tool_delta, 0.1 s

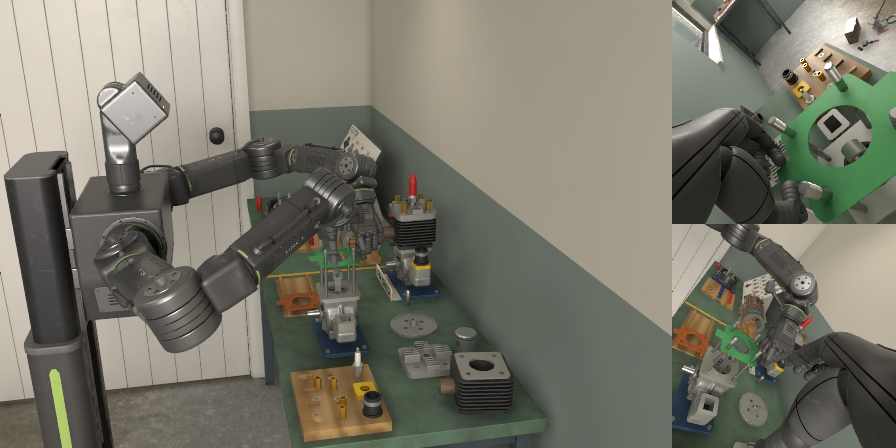R -2 463 1191, 6 95 30, 19 -31 93, 81, tips 13 -10 103, 18 89 104, 3 90 105, -11 90 102, -24 88 86. L 47 589 1425, 1 100 4, -18 -4 98, 8, tips 15 -24 90, 15 -53 92, 5 -37 58, -8 -34 51, -18 -34 46. Base. Camera 776, -1 34 94, 100 2 0

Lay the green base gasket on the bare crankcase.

R500500500500500500500 L501500534500500500498t500499499i500502499m500500500r500501500l500500500
